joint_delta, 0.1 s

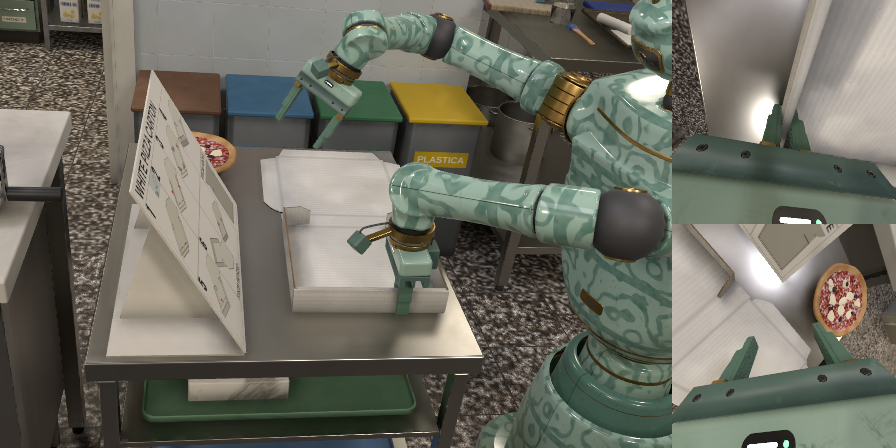R joints 122 63 -94 100 -134 100 -43, 609 -386 1000, 45 -14 -88, 65 -63 43, 77. L joints 117 3 -111 69 -97 93 -163, 571 0 865, -4 0 -100, -27 -96 1, 9. Torso joints 202. Base. Camera 1109 815 1578, -38 -77 -51, -92 39 10

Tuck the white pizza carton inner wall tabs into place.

R499500500499500499500500 L497499499497500498499510 B500500500
